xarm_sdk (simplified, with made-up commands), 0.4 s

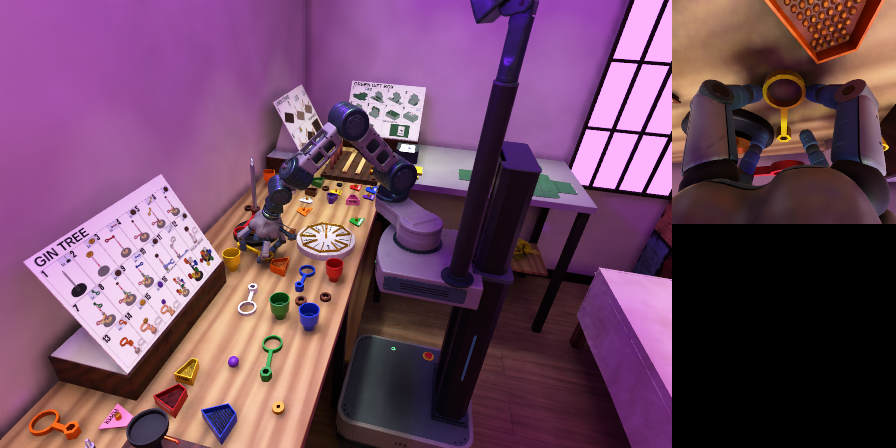R 579 75 31, 36 -9 -93, 81 53 26, 76, tips 0 -48 158, 49 0 158, 0 47 158, -47 0 158. Base. Camera 90 1104 802, 18 -84 -51, -97 -24 4
arm.set_servo_cartesian([579.1, 75.0, 31.3, 164.3, 15.1, 118.9])
arm.set_gripper_position(404)
arm.move_thumb(0.0, -48.4, 157.7)
arm.move_index(49.3, 0.0, 157.5)
arm.move_middle(0.0, 46.9, 157.6)
arm.move_ring(-46.7, 0.0, 157.5)
base.move(0.0, 0.0, 0.0)

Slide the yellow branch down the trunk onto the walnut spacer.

arm.set_servo_cartesian([579.3, 74.8, 30.7, 164.2, 15.2, 118.9])
arm.set_gripper_position(153)
arm.move_thumb(0.0, -28.7, 152.6)
arm.move_index(18.9, 0.0, 148.5)
arm.move_middle(0.0, 17.0, 148.3)
arm.move_ring(-16.8, 0.0, 148.2)
base.move(0.1, 0.0, 0.0)
